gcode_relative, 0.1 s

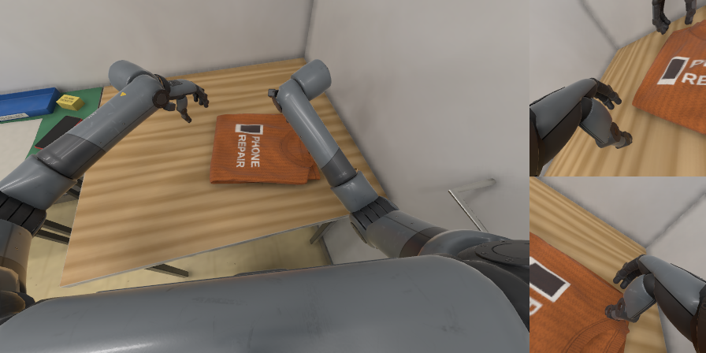R 644 -141 76, 3 5 -100, 100 -8 3, 45, tips 17 16 124, 26 77 125, 6 77 125, -15 78 121. L 670 165 85, 11 -6 -99, -78 61 -13, 60, tips 17 -8 124, 27 -85 125, 6 -85 125, -16 -85 121. Base. Camera 117 -7 564, 50 -5 -86, -10 -99 0

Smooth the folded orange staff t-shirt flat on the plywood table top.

T1 G91 G1 X1.9 Y8.9 Z-1.9 A0.4 B0.2 C0.0 S45.2
T2 G91 G1 X0.0 Y0.0 Z0.0 A0.0 B0.0 C0.0 S60.0
